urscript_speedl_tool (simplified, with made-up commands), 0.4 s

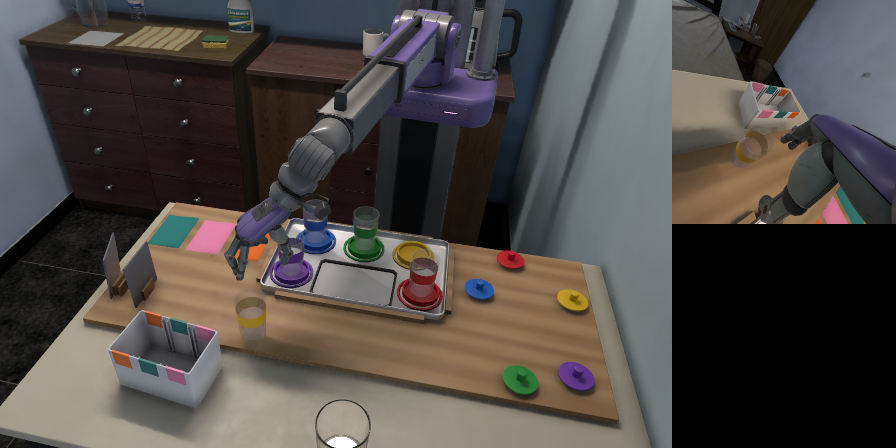R -127 674 762, 1 100 1, -91 1 -41, 76, tips 15 2 122, 24 93 122, 6 93 123, -8 31 78, -18 32 70. Base. Camera 1662, 1 60 80, 100 -2 0

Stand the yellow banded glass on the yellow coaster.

speedl(in_tool([0.075, 0.075, 0.021, -0.01, 0.01, -0.06]), a=5)
rq_move(46)
set_thumb([0.000, 0.000, 0.000])
set_index([0.000, 0.000, 0.000])
set_middle([0.000, 0.000, 0.000])
set_ring([0.000, 0.000, 0.000])
set_little([0.000, 0.000, 0.000])
set_base([0.000, 0.000, 0.000])
